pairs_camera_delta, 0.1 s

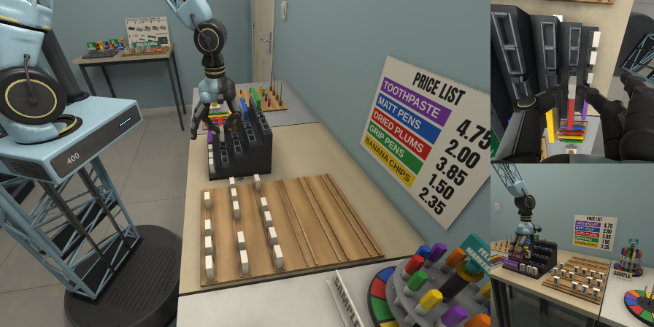R -82 -125 809, 4 79 61, -99 12 -9, 9, tips 0 -18 175, 30 94 176, 0 15 178, -30 95 176. Base. Camera 525, -3 -79 -61

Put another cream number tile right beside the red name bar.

position x=-1 y=+6 z=+5 rotation rx=+0.2 ry=+1.6 rz=-2.1 grip=-9 thumb thumb_x=+0 thumb_y=+8 thumb_z=-3 index index_x=+0 index_y=+0 index_z=+0 middle middle_x=+0 middle_y=-14 middle_z=-6 ring ring_x=+0 ring_y=+0 ring_z=+0 | base forward=+0 left=+0 turn_left=+0.0
